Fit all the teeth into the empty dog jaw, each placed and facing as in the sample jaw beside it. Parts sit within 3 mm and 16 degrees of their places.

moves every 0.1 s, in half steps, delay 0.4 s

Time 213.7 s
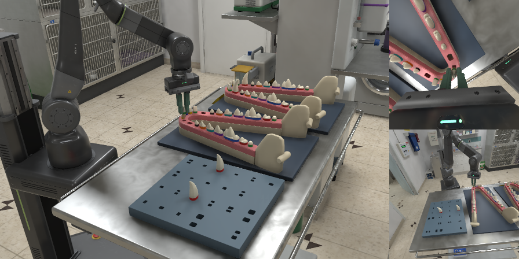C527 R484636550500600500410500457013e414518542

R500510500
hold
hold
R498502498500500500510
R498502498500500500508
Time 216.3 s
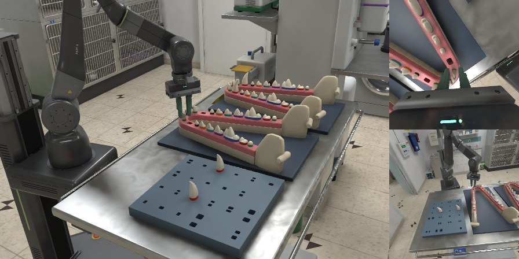C527 R485636546500600500408500462021e414518540

R542502396498542500500
R545504398498542500500
R545504398498542498500
R543506398498542498500
R543504400500540500500
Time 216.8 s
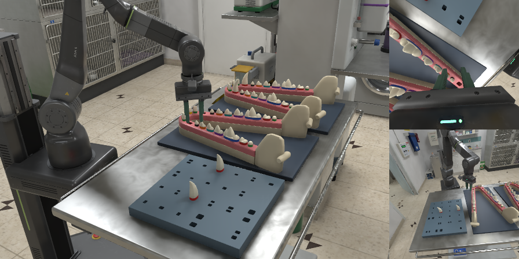C527 R496632521500600501400500497033e423520532

R539502409500536500500
R532500423498532498500
R521498446498524498500
R511496469500514500500
R505496487500506500500
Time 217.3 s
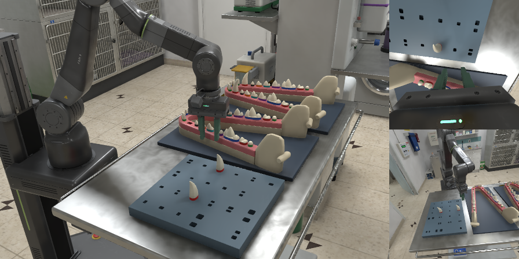C527 R508634493499600501407499536033e436527521

hold
hold
hold
hold
hold
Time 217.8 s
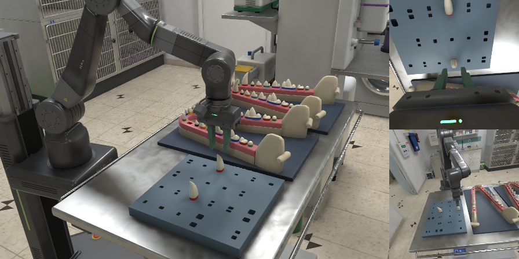C527 R512633482500600500413499550033e439530517

hold
R498498502
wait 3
R498524500
R498550500
R498562500
R498556500
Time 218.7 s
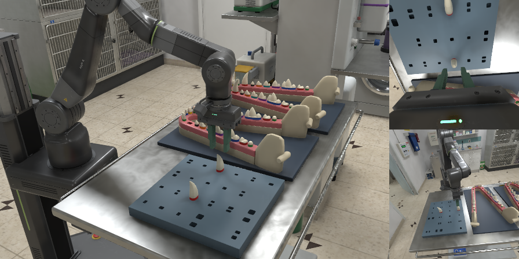C527 R512633482500600500413500550033e439530517

R498544500
R496530501500500498467
R496516501
R498506500
hold
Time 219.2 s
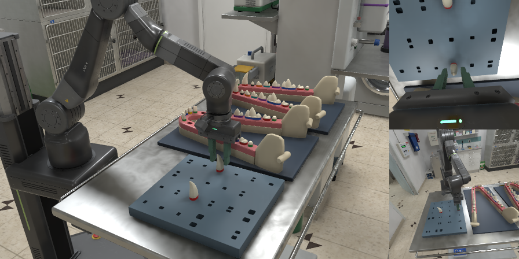C527 R512647482500600500413500550033e446534516

hold
hold
hold
hold
R498474500
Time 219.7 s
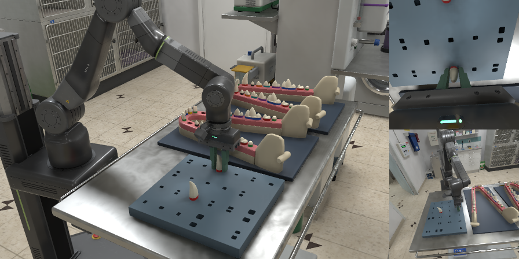C527 R512650482500600500413500550019e447535515

R498452502500498500500
R497444513500492500500
R494448530500482500500
R488448558500464500500
R484450585500448500500
R481452609500436500500
